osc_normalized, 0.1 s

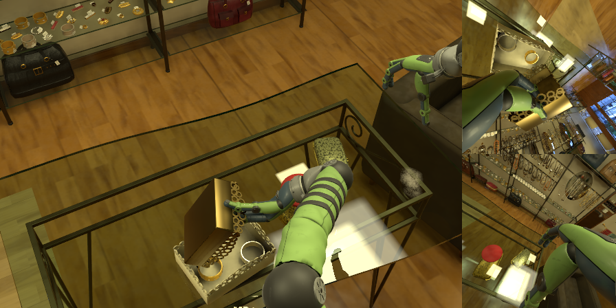R 656 -276 419, 0 0 -100, 100 0 0, 118, tips 15 -28 141, 23 110 144, 6 110 144. L 670 182 277, 40 90 16, -6 -14 99, 0, tips 15 -35 146, 23 -50 144, 6 -50 144. Camera 48 488 1317, 57 -28 -78, -45 -89 -1

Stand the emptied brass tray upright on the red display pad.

[0.000, 0.000, 0.000, 0.000, 0.000, 0.000, -1.00, 0.000, 0.000, 0.000, 0.000, 0.000, 0.000, 0.000, 0.000, 0.000, 0.006, -0.013, 0.031, -0.102, 0.044, 0.015, 1.00, 0.000, 0.000, 0.000, 0.000, 0.000, 0.000, 0.000, 0.000, 0.000]
